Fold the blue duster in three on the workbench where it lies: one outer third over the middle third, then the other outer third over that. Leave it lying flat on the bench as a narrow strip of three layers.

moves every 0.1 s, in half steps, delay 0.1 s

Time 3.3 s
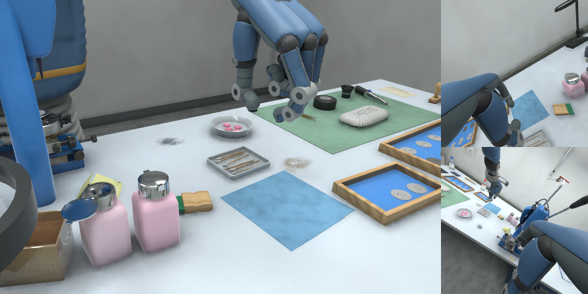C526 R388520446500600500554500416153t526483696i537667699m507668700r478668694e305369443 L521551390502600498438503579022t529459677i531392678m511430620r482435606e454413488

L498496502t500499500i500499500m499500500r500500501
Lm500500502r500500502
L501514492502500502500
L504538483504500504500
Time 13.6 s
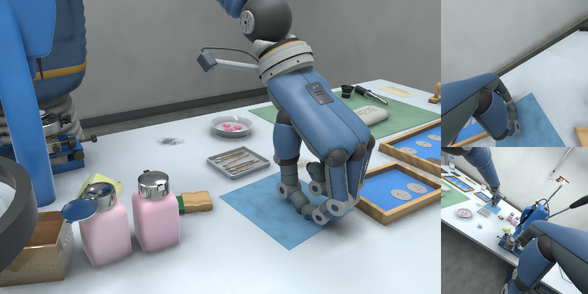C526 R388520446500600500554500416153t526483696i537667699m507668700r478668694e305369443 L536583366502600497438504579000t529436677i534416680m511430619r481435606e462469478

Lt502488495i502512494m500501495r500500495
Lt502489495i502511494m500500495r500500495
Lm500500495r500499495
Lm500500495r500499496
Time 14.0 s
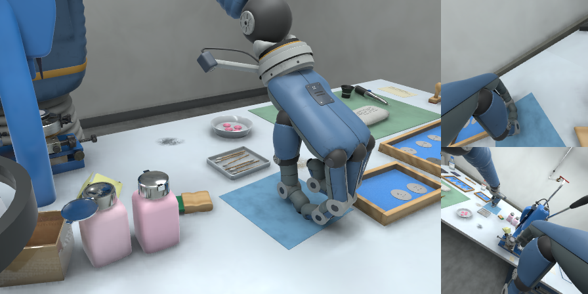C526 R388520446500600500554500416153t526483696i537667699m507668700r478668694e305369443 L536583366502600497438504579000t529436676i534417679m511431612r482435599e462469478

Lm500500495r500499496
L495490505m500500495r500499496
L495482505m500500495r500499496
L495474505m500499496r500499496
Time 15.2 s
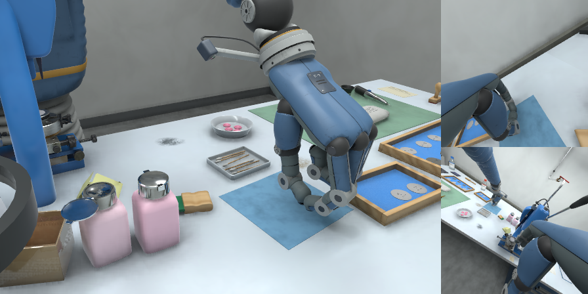C526 R388520446500600500554500416153t526483696i537667699m507668700r478668694e305369443 L536578366502600497438504579000t529436676i534414679m511430609r481434597e461464478

L491494507500502498500t500511501i499490500m500500503r500501504
L491496507t500520502i498482500m500500503r500501508
L493496507t501521501i498482500m500500504r500501508
Lt500513500i498487500m500500508
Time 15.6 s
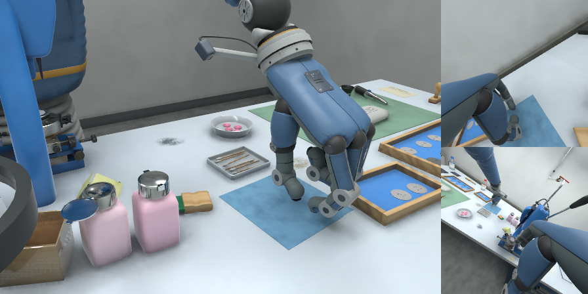C526 R388520446500600500554500416153t526483696i537667699m507668700r478668694e305369443 L535578366503600497439504579010t529451677i532399678m511430612r482435603e461463478

hold
Lt500501499
hold
L495498505i500501500
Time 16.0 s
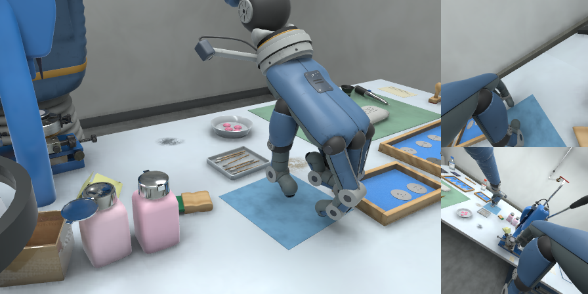C526 R388520446500600500554500416153t526483696i537667699m507668700r478668694e305369443 L535578366503600497439504579023t529459676i531390678m511430620r482435607e461462478

L495502505
L496508502t500499500
L496510502
L496512502
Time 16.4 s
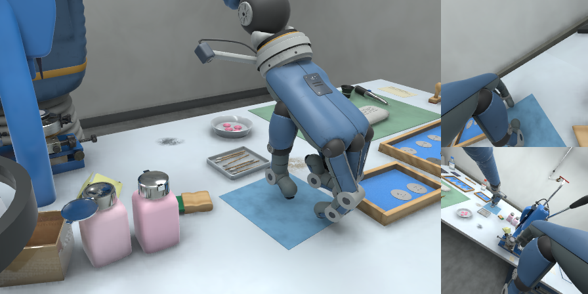C526 R388520446500600500554500416153t526483696i537667699m507668700r478668694e305369443 L535580366503600497439504579022t529459676i531391678m511430620r482435607e461463478

L495510505
L495506505
L495504505
L495502505
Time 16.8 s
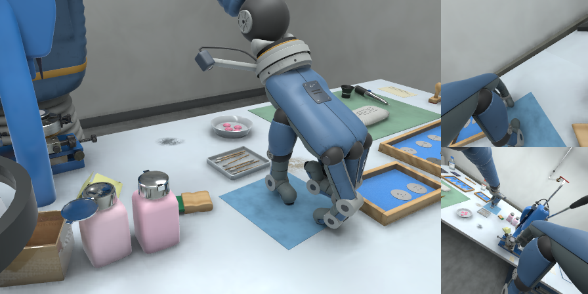C526 R388520446500600500554500416153t526483696i537667699m507668700r478668694e305369443 L535582367503600497439504579021t529458676i531391678m511430620r482435607e461466478

L496500502
L496498502
hold
hold
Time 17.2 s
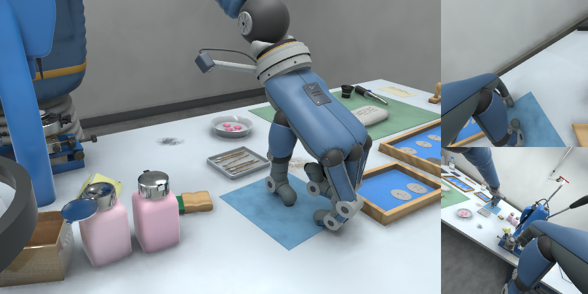C526 R388520446500600500554500416153t526483696i537667699m507668700r478668694e305369443 L535583366503600497439504579021t529458676i531391678m511430620r482435607e461467478

Lt500495500i500504500
Lt500489500i501511500
Lt501495499i501504499m500500498r500500498
Lt501492497i501508496m500501495r500500495
Lt501489496i502510495m500501495
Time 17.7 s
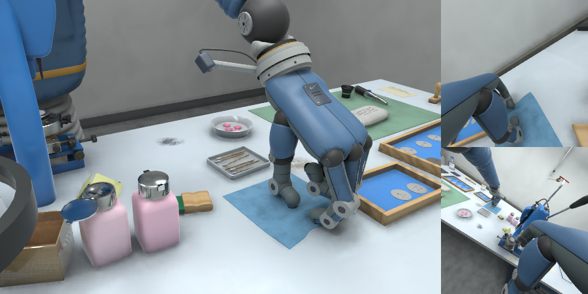C526 R388520446500600500554500416153t526483696i537667699m507668700r478668694e305369443 L535583366503600497439504579010t529450676i532399678m511430619r482435606e461468478

Lm500501495r500500495
Lt501493499i501506499m500500495r500500495
Lt501495499i501505500m500500495r500499495
Lt500496500m500500495r500499496
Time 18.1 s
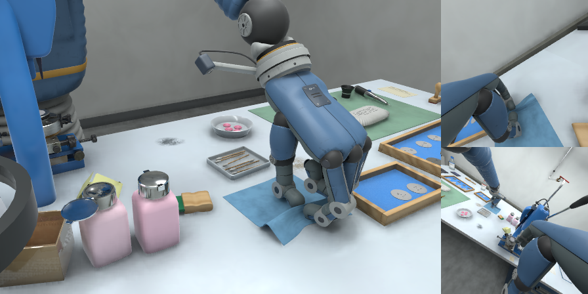C526 R388520446500600500554500416153t526483696i537667699m507668700r478668694e305369443 L535583366503600497439504579000t531439672i534409674m511431611r482435598e461467478

Lt500498501i500502501m500500495r500499496
Lt499500502i499500502m500500495r500499496
Lt499501502i499500502m500499496r500499496
Li499499502r500498497
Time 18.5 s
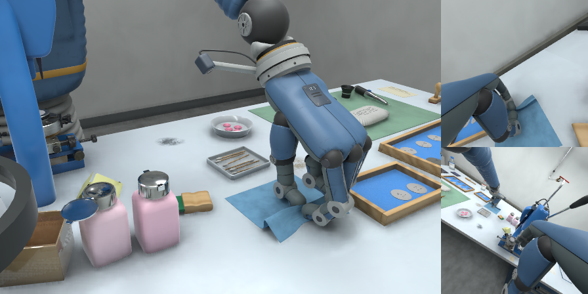C526 R388520446500600500554500416153t526483696i537667699m507668700r478668694e305369443 L535583366503600497439504579000t531437673i534411675m511431605r481434593e461467478

Lm500498499r500498499
Lt500501501m500499502r500500502
Lt500499500i500501500m500500505r500501505
L495494505t500496499i501504499
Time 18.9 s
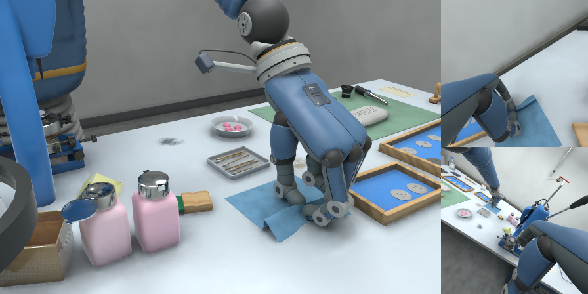C526 R388520446500600500554500416153t526483696i537667699m507668700r478668694e305369443 L535583366503600497439504579000t530438675i533411677m511429603r481432591e461467478

L495492505t501492497i502508497m500500501r500500501
Lt500492497i501508497m500499497r500499497
Lt501492497m500499496r500499496
Lm500499496r500499497
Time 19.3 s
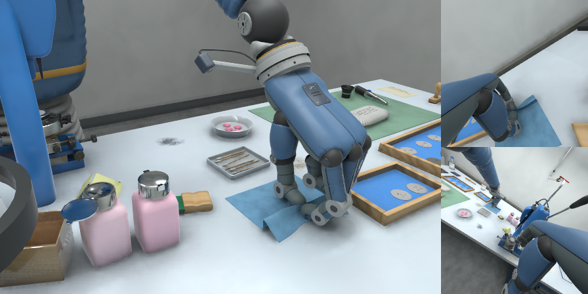C526 R388520446500600500554500416153t526483696i537667699m507668700r478668694e305369443 L535583367503600497439504579000t530437675i534412677m511429606r481433594e461467478

L496492502t501491497r500499498
L496486504i502508496m500500498
L496478504m500500499
L495470505
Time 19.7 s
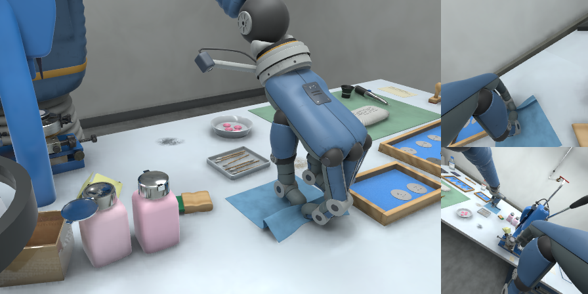C526 R388520446500600500554500416153t526483696i537667699m507668700r478668694e305369443 L535583366503600497439504579000t530437675i533412677m511428602r481431591e461466478

L496462502i501509496
L498448498498498500500
L501438494498496500500
L503430492498494498500t501491496
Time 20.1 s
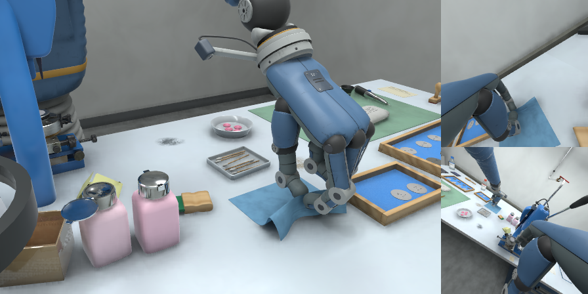C526 R388520446500600500554500416153t526483696i537667699m507668700r478668694e305369443 L536577366503600496439505579000t530437675i533412678m511428602r481431590e461461478

L503430492
L507432489500496498500
L509438487498496498500
L510438483498498496500
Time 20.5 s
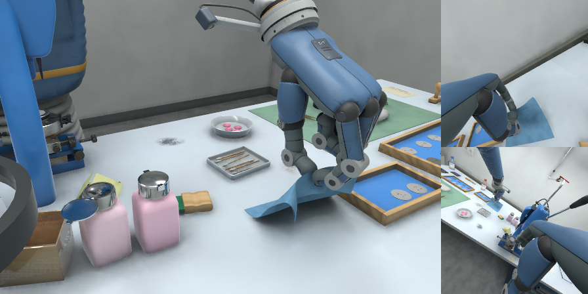C526 R388520446500600500554500416153t526483696i537667699m507668700r478668694e305369443 L537565364504600495436506577000t530437675i533412678m511428602r481431590e460454477

L510442479496498496500
L515452472495498495500
L517466472495500495500
L510482481
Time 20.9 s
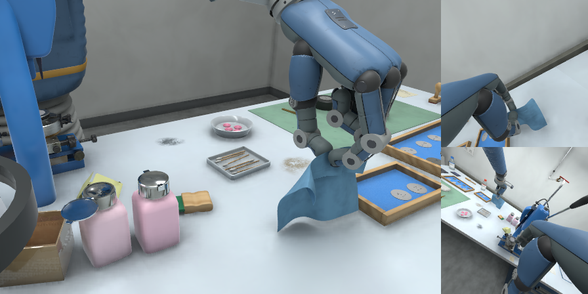C526 R388520446500600500554500416153t526483696i537667699m507668700r478668694e305369443 L540555359506600493435509576000t530437675i533412678m511428601r481431590e459454477

hold
hold
hold
hold
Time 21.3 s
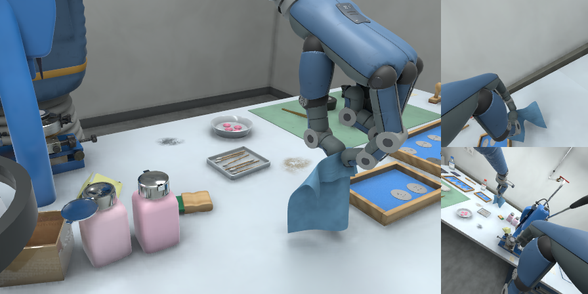C526 R388520446500600500554500416153t526483696i537667699m507668700r478668694e305369443 L543554356507599493436510576000t530437675i533412678m511428601r481431590e460462477

hold
L493496509
L493498509
hold
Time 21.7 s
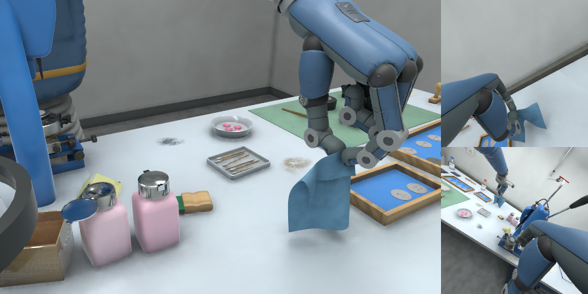C526 R388520446500600500554500416153t526483696i537667699m507668700r478668694e305369443 L543554356507599492436511576000t530437675i533412678m511428601r481431590e460462477

L491496509
hold
hold
hold
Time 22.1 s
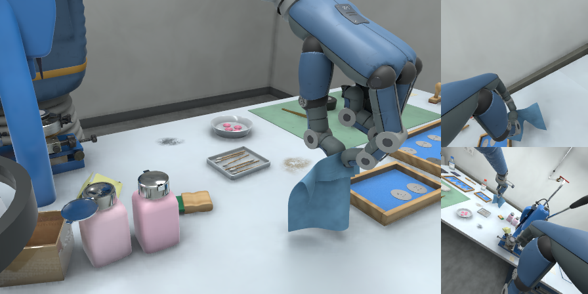C526 R388520446500600500554500416153t526483696i537667699m507668700r478668694e305369443 L542554356507599492436511576000t530437675i533412678m511428601r481431590e460461477

hold
hold
hold
hold
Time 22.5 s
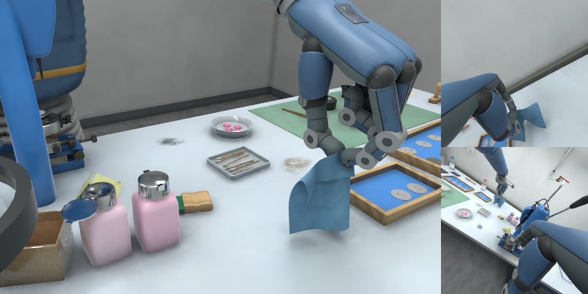C526 R388520446500600500554500416153t526483696i537667699m507668700r478668694e305369443 L542554356507599492436511576000t530437675i533412678m511428601r481431590e460461477

hold
hold
hold
hold
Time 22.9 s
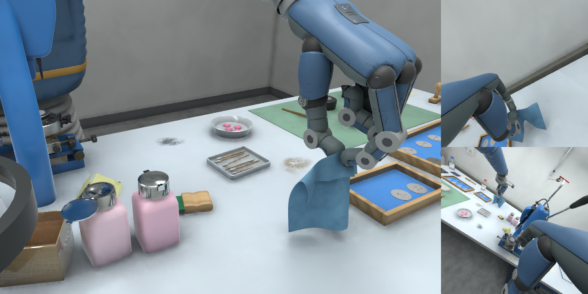C526 R388520446500600500554500416153t526483696i537667699m507668700r478668694e305369443 L542554356507599492436511576000t530437675i533412678m511428601r481431590e460461477

L491496509
L486504516
L479512525500500502500
L473518531502500502500
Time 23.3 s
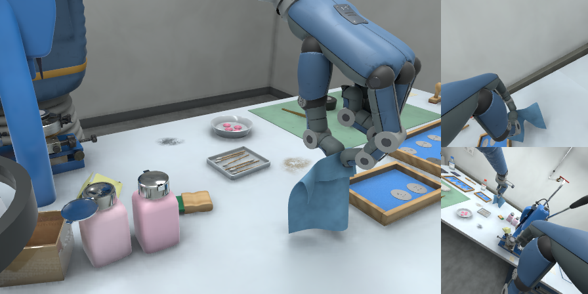C526 R388520446500600500554500416153t526483696i537667699m507668700r478668694e305369443 L542554357507599492436511576000t530437675i533412678m511428601r481431590e460459477

L472518533504500504500
L465514542509500505500
L458512551513498511500
L452508558514500513500
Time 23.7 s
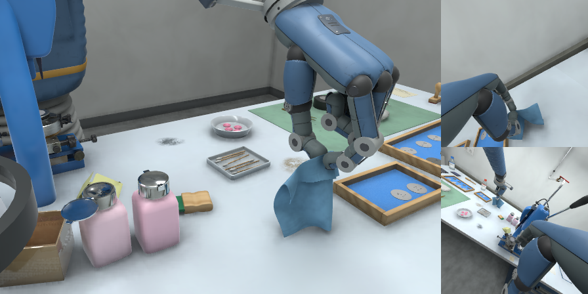C526 R388520446500600500554500416153t526483696i537667699m507668700r478668694e305369443 L538559362506600494436509576000t530437675i533412678m511428601r481431590e458450477

L453510560516500514500
L456514557513500511500
L458518553513500509500
L460520551511500507500
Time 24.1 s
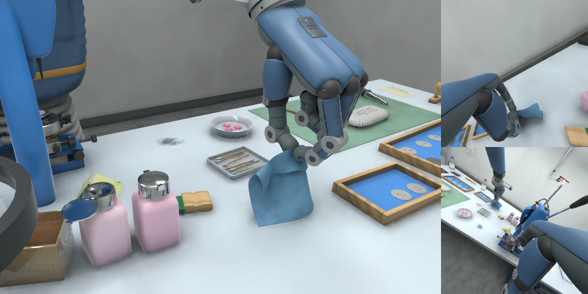C526 R388520446500600500554500416153t526483696i537667699m507668700r478668694e305369443 L529561373499600501435499576000t530437675i533412678m511428601r481431590e457439478

L459522549509500507500
L465522542
L468524538
L474524533
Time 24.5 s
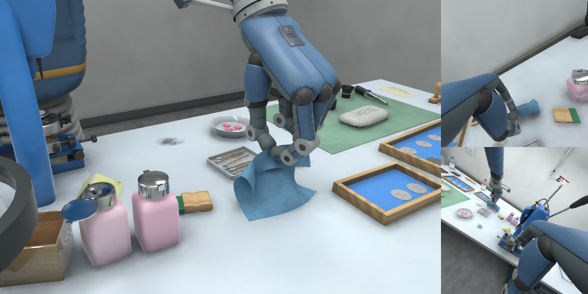C526 R388520446500600500554500416153t526483696i537667699m507668700r478668694e305369443 L522566382496600505435494576000t530437675i533412678m511428601r481431590e455433479

L475526531500500500500
L482532520496500496500
L489536511491500493500
L494528503
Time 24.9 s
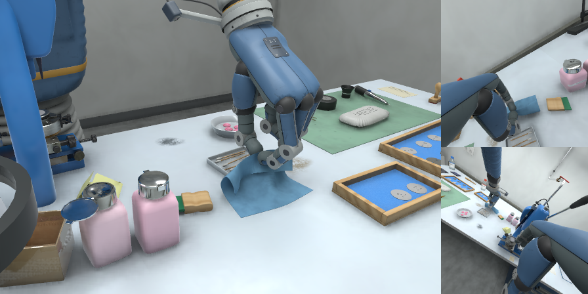C526 R388520446500600500554500416153t526483696i537667699m507668700r478668694e305369443 L519571387497600504435495576000t530437675i533412678m511428601r481431590e454431479

hold
hold
L496496502
hold
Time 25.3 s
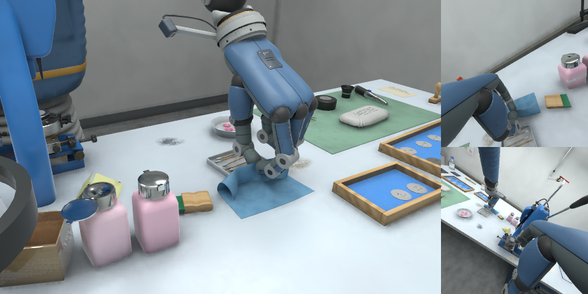C526 R388520446500600500554500416153t526483696i537667699m507668700r478668694e305369443 L519575387499600501435499576000t530437675i533412678m511428601r481431590e453433478

L496496502
hold
L498496500
L500496498
L500496498
hold
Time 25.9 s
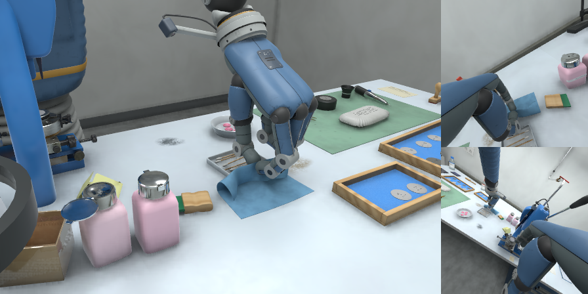C526 R388520446500600500554500416153t526483696i537667699m507668700r478668694e305369443 L519576387499600501435498576000t530437675i533412678m511428601r481431590e453433478

hold
hold
L500486498493500493500
L501478494484500486500
L503472494480500482500
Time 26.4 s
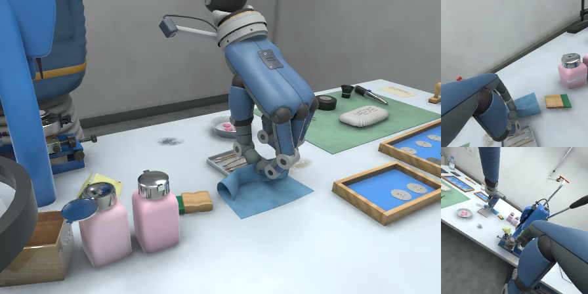C526 R388520446500600500554500416153t526483696i537667699m507668700r478668694e305369443 L519575387500600500435500576000t530437675i533412678m511428601r481431590e453433478

L503472494480500482500
L503474492480500482500
L505474491480500482500
L509474487480500480500
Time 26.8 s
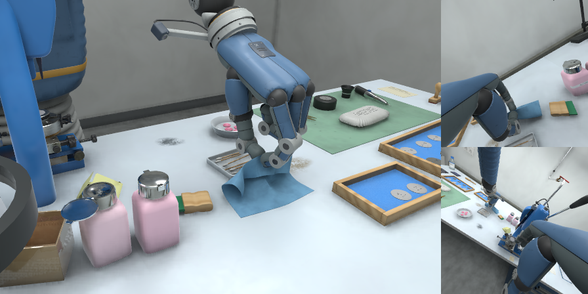C526 R388520446500600500554500416153t526483696i537667699m507668700r478668694e305369443 L521570384511598486436518575000t530437675i533412678m511428601r481431590e448429477

L512470481478500480500
L516468478477500478500
L516468478475500479500
L515468476475500479500
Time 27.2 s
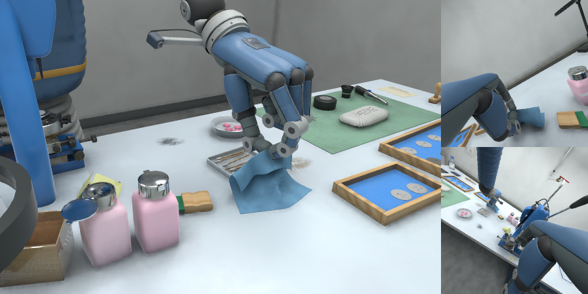C526 R388520446500600500554500416153t526483696i537667699m507668700r478668694e305369443 L524565380523593473439536571000t530437675i533412678m511428601r481431590e443430474

L519470474478500480500
L526478461484500486500
L538486449
L545490438
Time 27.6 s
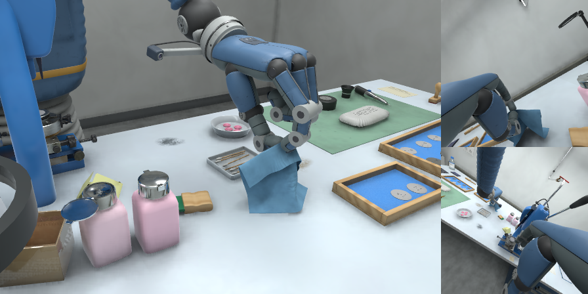C526 R388520446500600500554500416153t526483696i537667699m507668700r478668694e305369443 L528560374534585460445552565000t530437675i533412678m511428601r481431590e441435471

L547492440
L545490438
L542488443
L528490463
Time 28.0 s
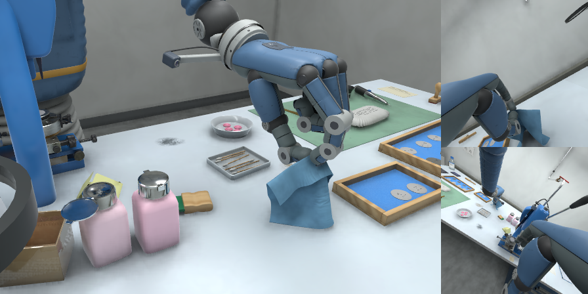C526 R388520446500600500554500416153t526483696i537667699m507668700r478668694e306369443 L537560363534585460445552565000t530437675i533412678m511428601r481431590e446444471

hold
hold
L496496502
hold
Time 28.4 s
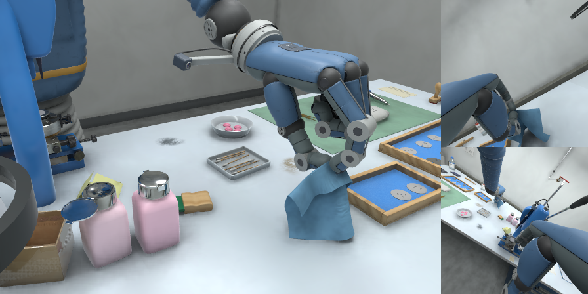C526 R388520446500600500554500416153t526483696i537667699m507668700r478668694e305369443 L541559358534585460445553565000t530437675i533412678m511428601r481431590e448449471

hold
hold
hold
hold
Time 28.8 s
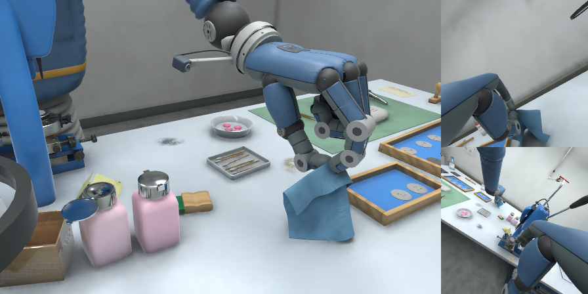C526 R388520446500600500554500416153t526483696i537667699m507668700r478668694e305369443 L541559358535584459445553564000t530437675i533412678m511428601r481431590e448449471

hold
hold
hold
hold
